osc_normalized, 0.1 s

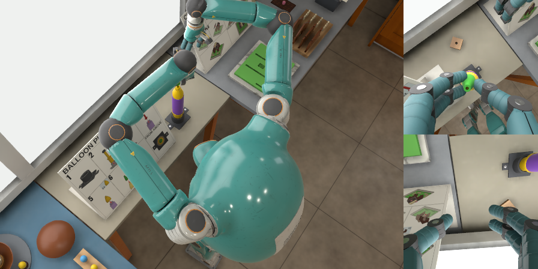R 463 -347 234, 1 0 -100, 5 100 0, 51, tips 0 -34 145, 12 33 146, -12 34 147. L 396 -167 292, 27 -22 -94, -64 -77 -1, 8, tips 0 12 145, 12 -13 147, -12 -13 147. Base. Camera -76 444 1466, 21 -38 -90, -80 -60 6

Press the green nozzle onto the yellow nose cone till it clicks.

[0.000, 0.000, 0.000, 0.000, 0.000, 0.000, 0.19, 0.000, 0.000, 0.000, 0.000, 0.000, 0.000, 0.000, 0.000, 0.000, -0.008, 0.001, -0.010, 0.032, 0.013, 0.000, 1.00, 0.000, -0.031, -0.019, 0.000, 0.025, -0.013, 0.000, 0.025, -0.013, 0.000, 0.000, 0.000]
